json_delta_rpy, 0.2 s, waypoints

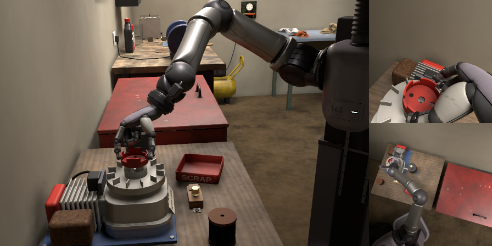R 618 -272 165, 40 32 -86, 62 -79 0, 37, tips 14 5 104, 13 71 105, 5 38 53, -8 36 47. Base. Camera 1072 286 502, -70 -63 -35, -66 75 -3

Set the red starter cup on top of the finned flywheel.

{"arm": {"position": {"x": -0.3, "y": -0.2, "z": -0.5}, "rotation": {"roll": 0.3, "pitch": 0.5, "yaw": 0.1}, "grip": 0.27, "thumb": {"thumb_x": 0.9, "thumb_y": 12.5, "thumb_z": -0.7}, "index": {"index_x": 0.7, "index_y": -11.8, "index_z": -0.7}, "middle": {"middle_x": 0.0, "middle_y": 0.0, "middle_z": -0.1}, "ring": {"ring_x": 0.0, "ring_y": 0.0, "ring_z": -0.1}}, "base": {"forward": 0.0, "left": 0.1, "turn_left": 0.0}}
